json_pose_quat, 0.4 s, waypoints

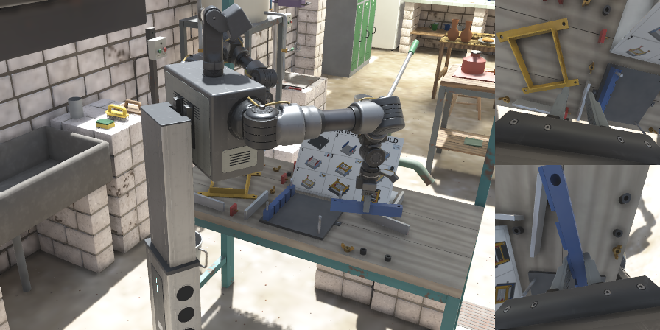R 562 -188 982, 0 -1 -100, -65 -76 1, 24. L 392 279 1072, 0 0 -100, 53 -85 0, 32. Base. Camera -626 -1402 1933, 45 78 -43, 87 -49 1
{"right": {"position": [0.562, -0.188, 0.982], "rotation": [0.004, 0.938, -0.347, 0.003], "gripper": 0.024}, "left": {"position": [0.392, 0.279, 1.072], "rotation": [0.000, -0.961, -0.276, 0.000], "gripper": 0.032}, "base": [0.000, 0.000, 0.000]}

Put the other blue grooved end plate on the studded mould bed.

{"right": {"position": [0.542, -0.139, 0.990], "rotation": [0.001, 0.991, -0.131, 0.000], "gripper": 0.000}, "left": {"position": [0.391, 0.280, 1.072], "rotation": [0.000, -0.961, -0.277, 0.000]}}
